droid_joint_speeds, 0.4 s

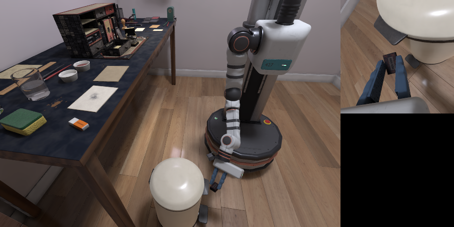R joints 1 -4 57 -61 -24 -94, 479 -230 320, 68 -30 -67, -55 -82 -19, 28. Torso joints 423. Camera 881 -340 1073, -75 -15 -64, -16 99 -4

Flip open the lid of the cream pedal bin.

[0.15, 0.07, 0.02, 0.38, -0.09, -0.37, 0.74, 0.000]
